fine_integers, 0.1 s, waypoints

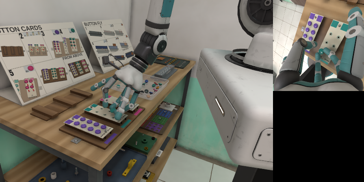R 402 -161 69, 45 35 -82, -65 -50 -57, 29, tips 0 -19 145, 103 -34 137, 15 18 147, -16 19 147, -104 -34 136. Base. Camera 264 410 393, 9 -91 -41, -99 -13 8
40191,-16118,6857,-23124,11366,-3566,2907,0,-1918,14549,10346,-3359,13668,1495,1782,14678,-1646,1904,14665,-10397,-3357,13634,0,0,0

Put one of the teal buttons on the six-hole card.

40299,-15711,6080,-23103,11336,-3572,2630,0,-1910,14548,10365,-3322,13623,1176,1703,14593,-1350,1843,14592,-10370,-3347,13654,34,43,1
